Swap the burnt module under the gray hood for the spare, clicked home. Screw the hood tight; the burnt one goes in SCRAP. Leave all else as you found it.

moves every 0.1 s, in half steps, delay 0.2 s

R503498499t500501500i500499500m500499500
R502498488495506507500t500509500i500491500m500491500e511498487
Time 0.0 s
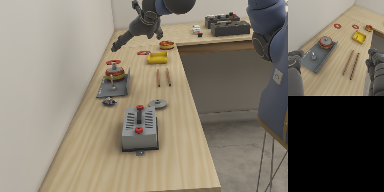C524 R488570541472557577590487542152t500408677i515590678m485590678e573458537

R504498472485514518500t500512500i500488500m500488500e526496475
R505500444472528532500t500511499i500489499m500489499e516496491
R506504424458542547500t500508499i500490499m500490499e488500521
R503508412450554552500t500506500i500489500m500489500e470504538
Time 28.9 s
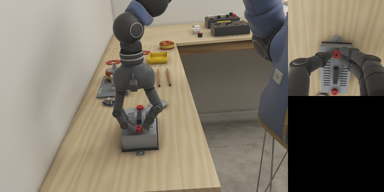C524 R489604441499600499400499502019t500478677i515519678m485522679e561467522

R503492497500544500500i500501500e446518545
R501492496500572500500t500501500e428526555
R501494498500594500500
R501496496500604500500
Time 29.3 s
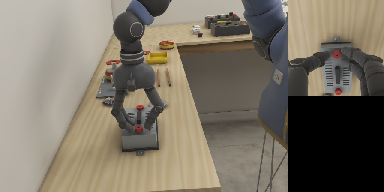C524 R489603441499600499401499516024t500475677i515522678m485523678e556468526

R502496494500608500500
R501498496500608500500
R499500497500610500500
R499500497501608498500e455530514
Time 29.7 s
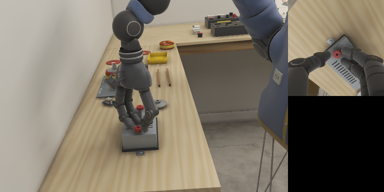C524 R488603441499600499437500578024t500476677i515522678m485523678e544473534

R501498498501608498500
R501500498502608501500
R500498500502610501500
R500500500500610500500e459534513
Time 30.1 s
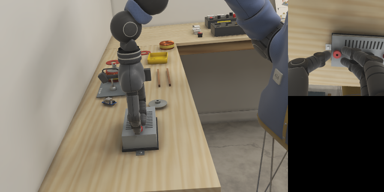C524 R488603441500600499501501600024t500476677i515522678m485523678e535479539

R500500500500608500500
R502498501500608500500
R502498501501606498500
R504500501501602498500e466534507
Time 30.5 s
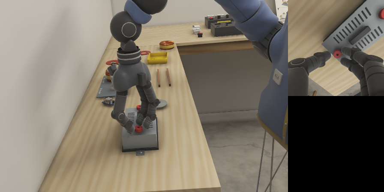C524 R487603441499600499579501561024t500476677i515522678m485523678e526486543

R502502501503596499500
R504502499502590501500e483518500
R504504499500592500500
R504506501500598500500t500502500i500498500m500498500e475528506
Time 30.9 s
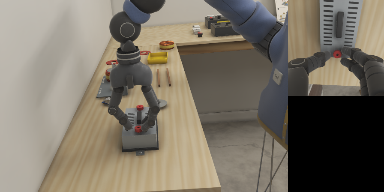C524 R487603442500600499600500491024t500476677i515522678m485523678e519493546

R504506501500590500500t500505500i500495500m500495500
R504502499502578501500t500505500
R504500499500550500500t500505500i500495500m500495500
Rt500505500i500495500m500495500
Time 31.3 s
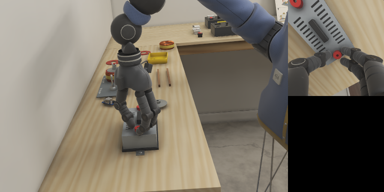C524 R487604442500600499577500436022t500477677i515522678m485522678e515497548

R503498499t500499500i500495500m500495500
Rt500501499i500499499m500499499
Rt500505497i500497498m500497498
R501498498500476500500t500510497i500495498m500495498
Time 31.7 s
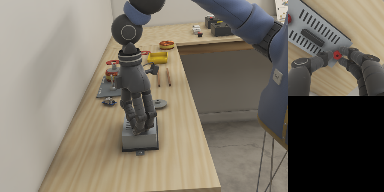C524 R487604442499600499555499416012t500482677i515517678m485517678e513500549

R501498498500448500500t500511497i500494498m500494498e514484490
R501496496500422500500t500509497i500493498m500494498
R501496496502406501500m500494498
R501498496500398500500e527472484
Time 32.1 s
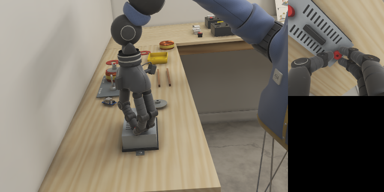C524 R487605442500600499569499428010t500483676i515516678m485516678e514498548

R502496494500396500500i500493497
R502496494499398502500
R502496494499398502500e529472485
R503496497499396502500
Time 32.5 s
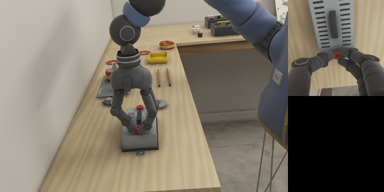C524 R487605442500600500600500491010t500483676i515516678m485515678e520492545

R504496495500392500500e536468481
R503496497500392500500
R503496497500390500500
R505496498499392502500e539472480
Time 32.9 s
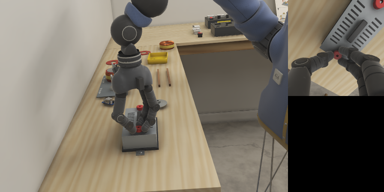C524 R487605441500600500578500562009t500484676i515516678m485516678e527485541

R505496498497390501500
R504494499500390500500
R504496499500390500500e543472473
R504496499499390502500
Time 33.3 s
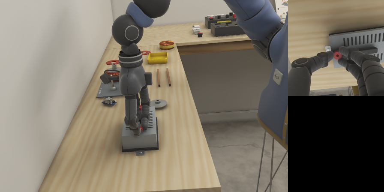C524 R488605441499600500511500599009t500484676i515516678m485516678e536478538

R504494501499390502500
R502494501500390500500
R502494501500392500500
R502494501500400500500e526488481
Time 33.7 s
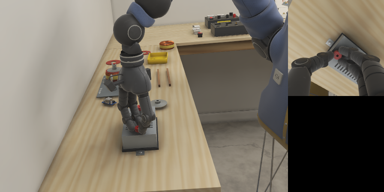C524 R489605441499600500443500582009t500484676i515516678m485516678e546472532

R502496501500414500500e495502502
R502492501500440500500e482508515
R501478498e491504514
R500470494500510500500
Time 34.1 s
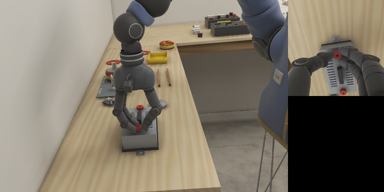C524 R489604441499600500401500515009t500484676i515516678m485515678e551470529

R498474487500538500500e473514512
R494486481500560500500e449528512
R489496477500578500500e444536504
R488500473500588500500
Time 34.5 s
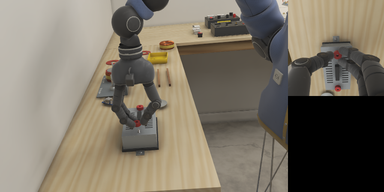C524 R488600440499600499401500515009t500484676i515516678m485515678e549471533

R491500471502592501500
R491500471502592501500
R491502471500592500500
R488502473500594500500
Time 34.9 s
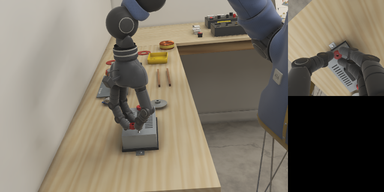C524 R485599435499600499428500570009t500484676i515516678m485515678e538478533

R487502472500594500500
R490502473500592500500
R492504476500592500500
R492508480502592501500
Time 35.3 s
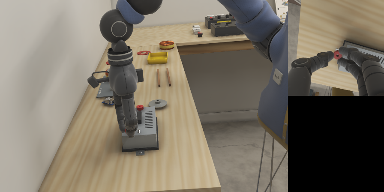C524 R482600430500600499488501599009t500484676i515516678m485515678e530486531

R496512482502590501500e471538481
R497516484500590500500e477530486
R498518489500590500500
R500522494500592500500
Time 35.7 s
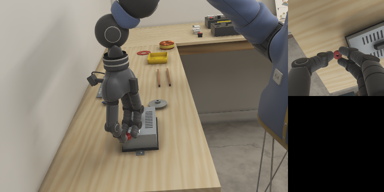C524 R480602426500600500552500586009t500484676i515516678m485515677e522494528

R501524496502592501500
R503528499502592501500
R503528497500590500500e463546502
R503530499500578500500e472536501
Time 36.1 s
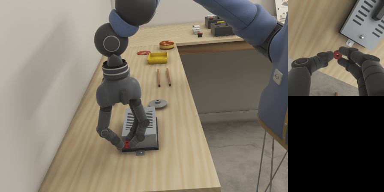C524 R480606424500600499590500543009t500484676i515516678m485515677e515502528

R503530499500558500500e489518496
R503530499500536500500e496510494
R503528499e493512495
R503522499500504500500t500505498i500496499m500497499e491514497
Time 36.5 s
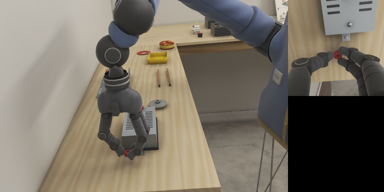C524 R480612424500600499599500484009t500484676i515516678m485515677e510508529

R503512499t500501500i500499500m500499500
Rt500498500i500501500m500501500
Rt500497500i500503500m500503500
Rt500496500i500504500m500504500
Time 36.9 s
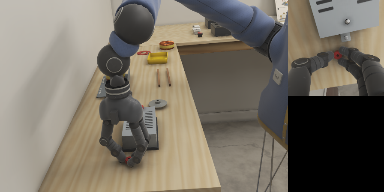C524 R480617424500600499596500473009t500484676i515516678m485515678e509509529

Rt500492501i500507500m500508500
Rt500490501i500508500m500509500
Rt500490501i500508500m500508500
Rt500491501
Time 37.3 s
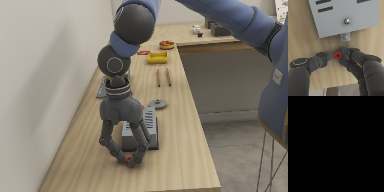C524 R480618424500600499596500473016t500481676i515519678m485519678e509509529

Rt500493501i500501500m500500501
Rt500498500m500500501
Rt500505499i500497499m500497499
Rt500510498i500494499m500494498
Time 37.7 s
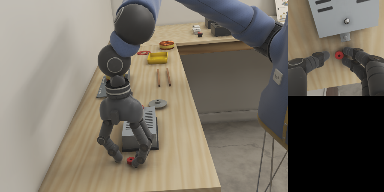C524 R480618424500600499596500473031t500473676i515527678m485526678e509509528

Rt500510498i500494499m500493498
Rt500507498i500495499
Rt500494502i500503501m500503501
Ri500504502
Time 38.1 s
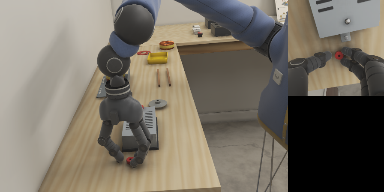C524 R480618424500600499596500473019t500480674i515522677m485521676e509510529

R502498501m500504502
Rt500495502i500503501
R502500501
Rt500496501i500503501
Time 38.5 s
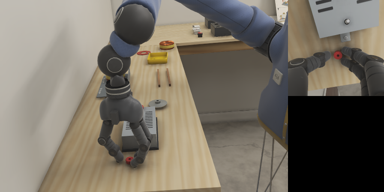C524 R480618424500600499596500473025t500476676i515523678m485524677e509509529

Ri500501500m500501500
R503498499
R503486499500502500500t500497501
R503466499500508500500
R503442499500530500500t500501500e527464495
R502424501500556500500t500503500i500498500m500499500e535454495
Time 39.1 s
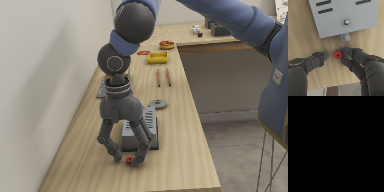C524 R480616424500600499596500472030t500472677i515525678m485525678e510509529

R505420510500576500500t500504499m500498500e537450504
R506430525500584500500t500502500m500499500e531456519
R508450549500586500500e518466545
R513472570501584498500e495488568
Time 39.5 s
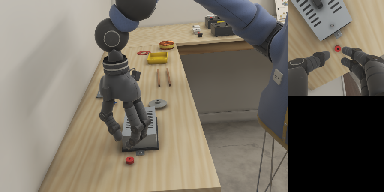C524 R480603425500600499581500441027t500474677i515524678m485524678e516500530

R518488587501586498500e475506589
R520494594501588498500e470518598
R520496594501588498500e476518598
R520498594503586499500e500496589
